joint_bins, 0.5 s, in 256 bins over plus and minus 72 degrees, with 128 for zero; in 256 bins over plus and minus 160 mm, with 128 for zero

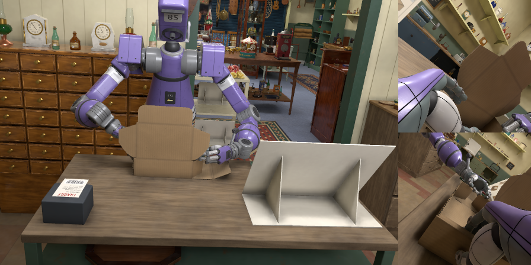R joints 52 38 -28 99 87 -78 -57, 456 -119 48, 3 19 -98, 6 98 19, 12, tips 16 36 122, 24 62 125, 7 63 124, -10 43 54. L joints 25 41 -18 94 139 -40 -22, 460 126 77, -3 -100 -8, -99 4 -13, 53, tips 18 -20 124, 21 -87 126, 6 -88 126, -10 -41 64. Torso joints 447. Base. Camera 1776 21 630, -94 7 -33, 5 100 7

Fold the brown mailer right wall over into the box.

129 129 129 130 129 127 131 72 127 124 129 128 130 128 128 130 129 129 125 139 128 128 128 128 128 128 128 137 128 128 128 128 128 128 128 128 128 128 128 128 128 128 128 128
